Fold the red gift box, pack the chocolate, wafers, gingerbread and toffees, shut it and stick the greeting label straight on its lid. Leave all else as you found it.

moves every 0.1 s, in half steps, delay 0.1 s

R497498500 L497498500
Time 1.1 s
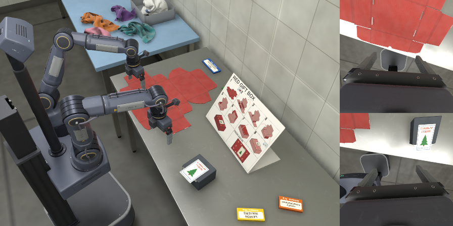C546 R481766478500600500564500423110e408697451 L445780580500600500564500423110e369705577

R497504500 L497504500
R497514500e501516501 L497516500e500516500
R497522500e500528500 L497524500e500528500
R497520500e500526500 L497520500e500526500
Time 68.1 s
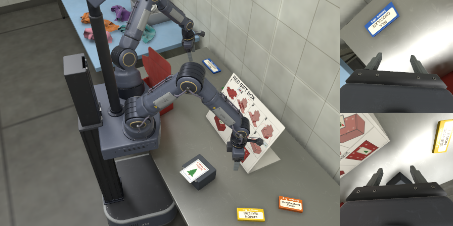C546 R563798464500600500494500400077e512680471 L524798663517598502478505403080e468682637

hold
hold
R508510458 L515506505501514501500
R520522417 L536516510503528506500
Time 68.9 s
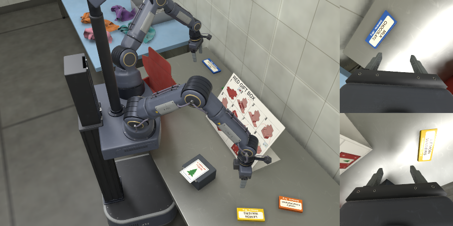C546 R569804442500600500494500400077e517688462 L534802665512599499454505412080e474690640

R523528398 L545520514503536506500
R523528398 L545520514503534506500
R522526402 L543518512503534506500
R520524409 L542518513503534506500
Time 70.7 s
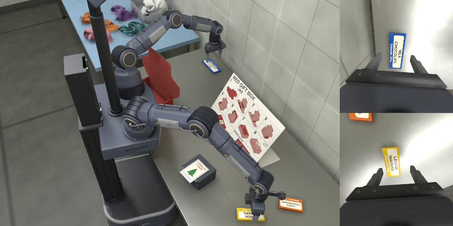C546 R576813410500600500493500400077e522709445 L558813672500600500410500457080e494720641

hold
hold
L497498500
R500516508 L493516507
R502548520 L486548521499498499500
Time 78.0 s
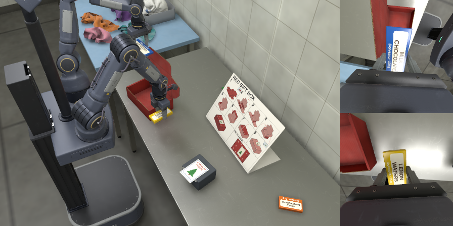C546 R478798538500600500557500418054e450673508 L454741607500600500418500442057e377663612

hold
hold
R499498499500498500500 L505534476
R499498499500496500500 L512568457
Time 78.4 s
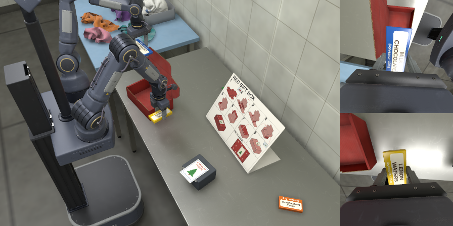C546 R478798538500600500557500418054e450673508 L454741606500600500418500442057e378664612

L514586447
L512584454
L509590462
L506596471500498500500
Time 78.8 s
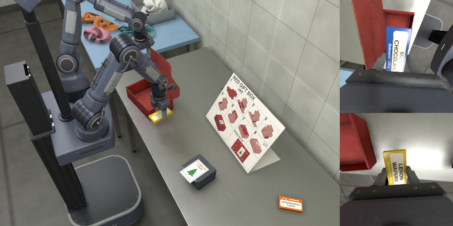C546 R478798538500600500559500419054e450673508 L456757597500600500418500442057e386665611

L504598480
L502596487
L499598496
L497598497
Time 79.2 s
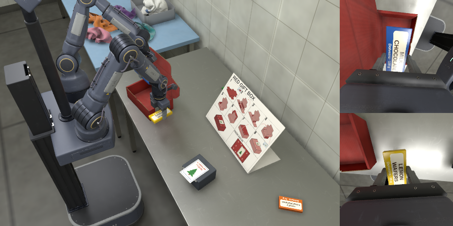C546 R478798538500600500559500419054e450673508 L458781593499600500419500442057e403672611

L497596500
L499598499
L497600500
L497604500
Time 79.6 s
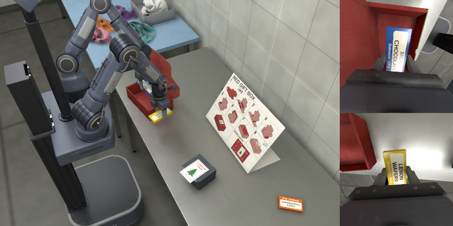C546 R478798538500600500559500419054e450673508 L458803592499600500419499441057e417682610

L499606499
L499602499
L497574500
L497540500501498499512
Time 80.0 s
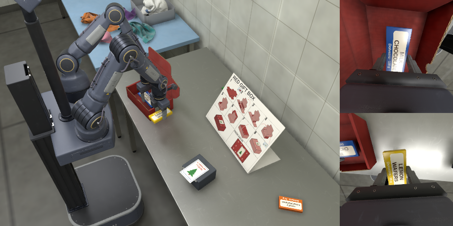C546 R478798538500600500559500419054e450673508 L457825592499600500419499442057e430696607

L500514500
hold
hold
hold
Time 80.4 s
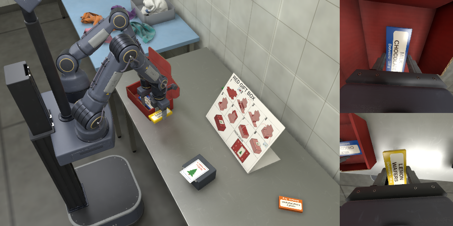C546 R478798538500600500559500419054e450673508 L458828593500600500419500441066e431697606

hold
hold
hold
L497454500
L497410500
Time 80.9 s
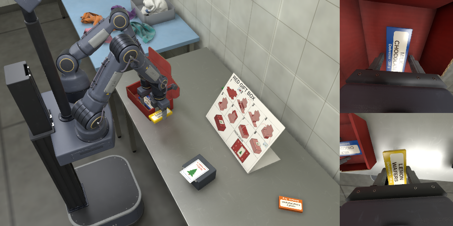C546 R478798538500600500559500419054e450673508 L458828593500600500419500441069e431697605

L499388499
L496394501
L482408516
R497498506 L463430534
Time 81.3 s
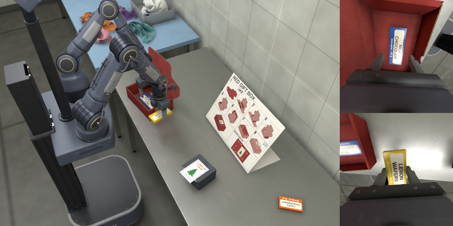C546 R478798538500600500559500419054e450673508 L457808593500600501419501441069e418683609

R485498538 L444460551
R474500572 L429484564
R469500588500498500500 L424498571
R470498589 L426500570
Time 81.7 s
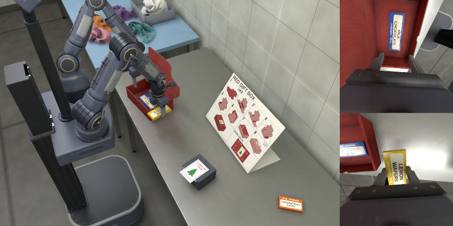C546 R476798546500600500559500419054e449673513 L447798603500600500419500441069e404675615

R470498592 L423498570
R469498591 L429498564500500500500
R472498588 L456500540
R472502588
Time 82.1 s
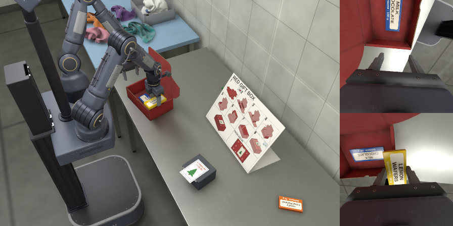C546 R470798565500600499559500420054e446677525 L432798618500600500419500441069e391672622

R473514581 L499498499
R477528567
R485556540
R494582514
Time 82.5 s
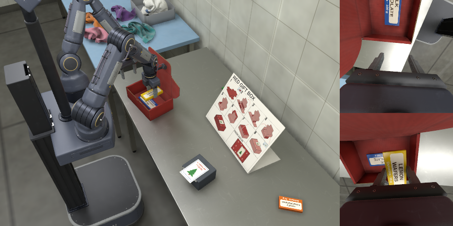C546 R465801583500600499559499420054e443683537 L430798620500600500419500441069e390672623

R500596497
R500590494
R499568496
R499536499503500500513
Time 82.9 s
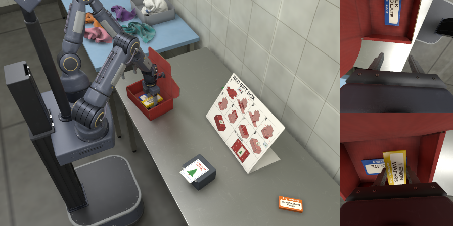C546 R464820585500600499559500420054e446695546 L430798620500600500419500441069e390672623

R499514499
R499504496500500500500
hold
hold
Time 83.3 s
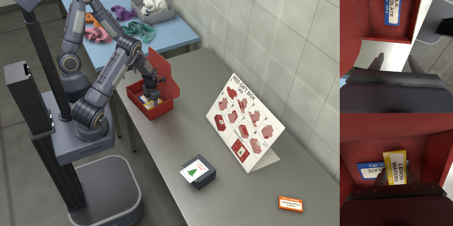C546 R464825585500600500559500420058e448699548 L430798620500600500419500441069e390672623

R499498499
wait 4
R500498497 L500498497
hold
hold
hold
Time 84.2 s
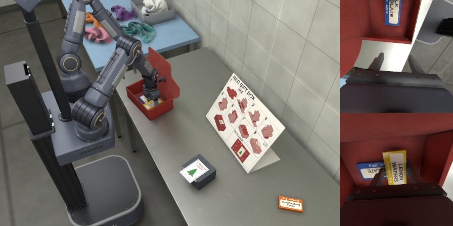C546 R464825585500600500559500420067e448699548 L430798620500600500419500441069e390672623

R499460496 L502462523500490500500
R499422496 L505424550500478500500
R499402499 L504406561500472500500
R500406494 L504408561500474500500
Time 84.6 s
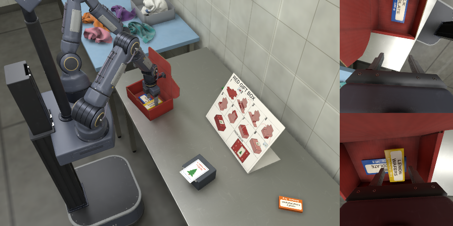C546 R464812584500600500559500420067e445690543 L431786628500600500427500431069e379668622

R513418475500506500500 L507410561500474500500
R525432450500514500503 L505408563500472500500
R536462424500516500500 L504410558500474500500
R544484406500516500504 L504408561500474500500
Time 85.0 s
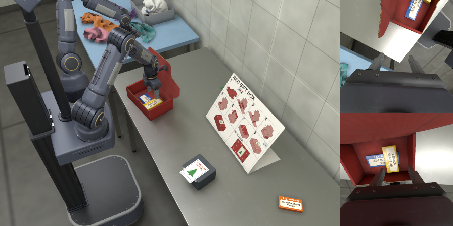C546 R467799578500600501554500416067e443681534 L432769640500600500440500420069e372666619

R549498399500516500500 L505408563501474501500
R550498398500516500505 L505408563501472501503
R549498399500516500500 L506410560500472500500
R546498402499516501500 L503418554500476500500
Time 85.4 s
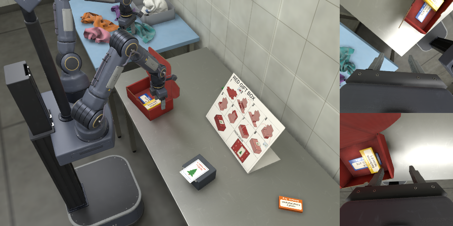C546 R478798557500600501544501410072e448676521 L434750653500600500457500410069e368665618

R546500402499516501500 L501448534500486500500
R549500399499516499503 L501480513
R549500402499516499500
R547498400500516500500
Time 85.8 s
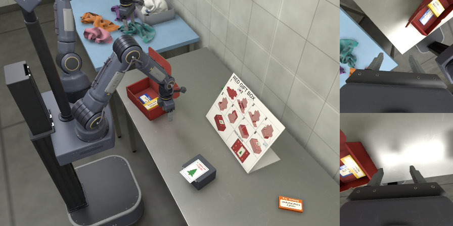C546 R488798536500600500533500406075e453675509 L434741660500600499465499406072e369665619

R546498402500516500500
R547500400500516500503
R547500400500516500500
R547498403499516499500
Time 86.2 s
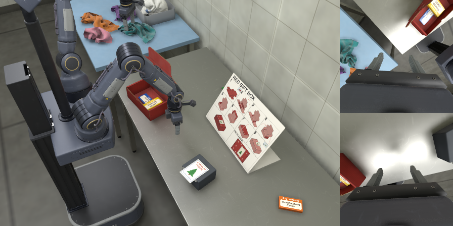C546 R498798515499600501522501402078e457675497 L434741660500600500465500406072e369665619

R546498402499516499500
R547498400500516500500
R549500402500514500500
R546498407499514499503
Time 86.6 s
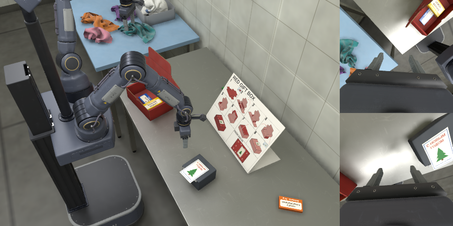C546 R508798494500600501510501401078e460678486 L434741659500600500465500406072e369665619

R527498440499510499500
R507498478
hold
R499500501 L497500500
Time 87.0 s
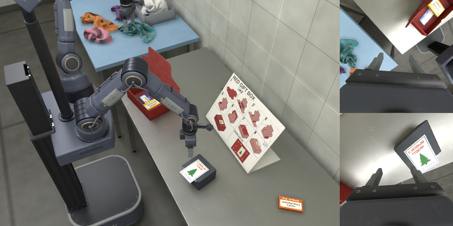C546 R513798484500600500505500400081e462680481 L434741659500600500465500406072e369665619

hold
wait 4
L497498500
R499498501
hold
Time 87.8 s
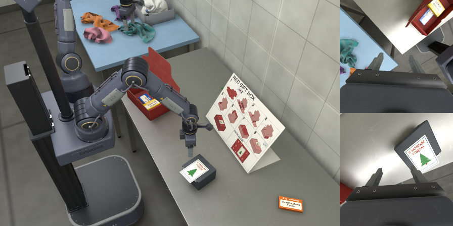C546 R513798484500600500505500400081e462680481 L434741659500600500465500406072e369665619

L497500500
hold
hold
B504496499
B510490496
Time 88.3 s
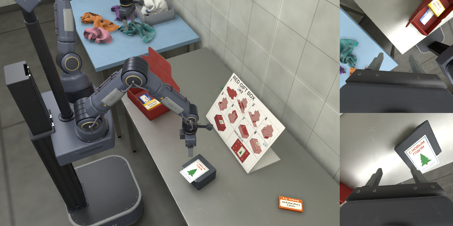C546 R513798484500600500505500400081e462680481 L434741660500600500465500406072e369665619

B518483493
B525476490
B532468488
R500502497 B537463486
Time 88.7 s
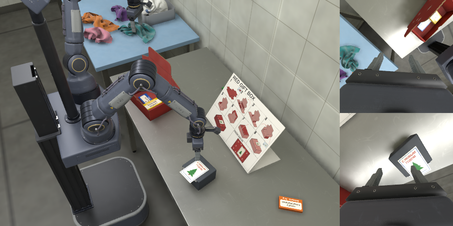C546 R523798477500600500502500400081e470680476 L448741654500600499463500407072e380665615

B541459484
B545456482
B548452481
B549450481
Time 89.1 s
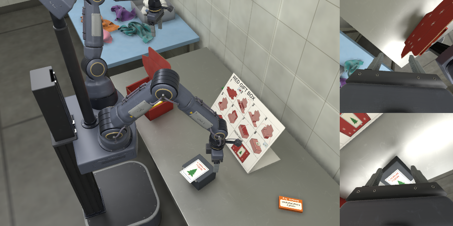C546 R543798460500600500497500400081e490680463 L478741641500600500458500409072e406665606

B548452481
B547453481
B545455482
B543457483
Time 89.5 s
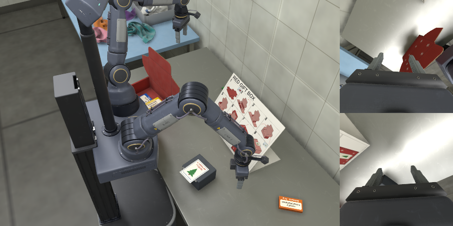C546 R566798439500600500492500400081e513680445 L511741624500600500453500412072e437665593

B538462485
B532468488
B527474490
B520482492
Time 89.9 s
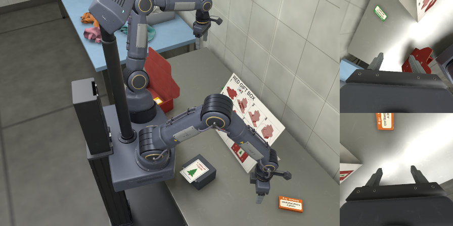C546 R583799423500600500488500401081e530680430 L535741609500600500450500414072e462665581

B512489495
hold
R496496501
hold
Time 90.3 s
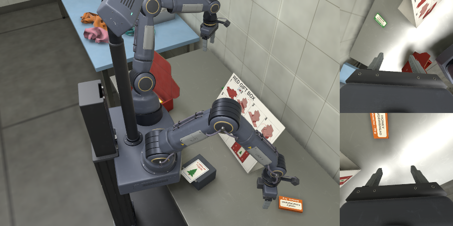C546 R587799419500600500487500401081e536680425 L541741606500600500449500414072e470665577

hold
hold
hold
hold
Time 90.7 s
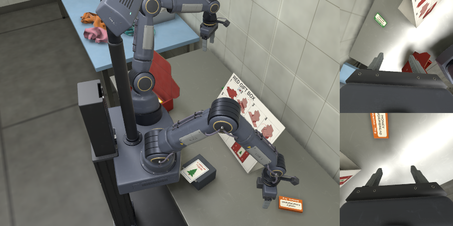C546 R587798419500600500487500401081e536680425 L541741606500600500449500414072e470665577

R532512506500502500500 L518538508500486500500
R569528513500504500500 L540580515500472500500
R587538518500506500500 L554602518500466500500
R584534518500506500500 L552598518500466500500
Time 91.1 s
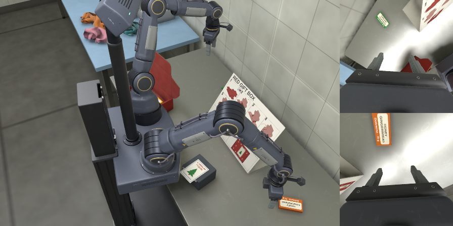C546 R599804421500600500484500401081e545688428 L549755608500600499463499407072e480669581

R580530517501506499500 L546594518501466499500
R581532515501506499500 L549594518501468499500
R581534515499506499500 L549594518501468499500
R577532517499506499500 L550596517501466499500
